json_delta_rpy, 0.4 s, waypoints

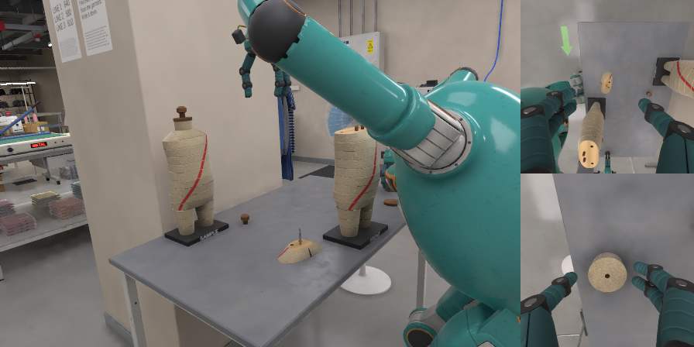R 274 -577 756, 0 0 -100, 22 97 0, 79, tips 0 -52 145, 12 45 147, -12 44 147. L 428 204 1185, 0 0 -100, 97 -25 0, 89, tips 0 54 146, 12 -52 147, -12 -53 147. Base. Camera 12 935 1195, 50 -83 -24, -86 -50 -7

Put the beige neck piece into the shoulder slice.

{"right": {"position": {"x": 0.6, "y": 0.1, "z": -7.1}, "rotation": {"roll": 0.1, "pitch": 0.2, "yaw": 0.0}, "grip": 0.51, "thumb": {"thumb_x": 0.0, "thumb_y": 7.4, "thumb_z": 0.0}, "index": {"index_x": 0.0, "index_y": -7.8, "index_z": 0.0}, "middle": {"middle_x": 0.0, "middle_y": -7.7, "middle_z": 0.0}}, "left": {"position": {"x": 0.2, "y": 0.2, "z": 0.1}, "thumb": {"thumb_x": 0.0, "thumb_y": 1.0, "thumb_z": -0.1}, "index": {"index_x": 0.0, "index_y": -0.4, "index_z": 0.0}, "middle": {"middle_x": 0.0, "middle_y": -0.4, "middle_z": 0.0}}, "base": {"forward": -0.1, "left": 0.1, "turn_left": 0.0}}
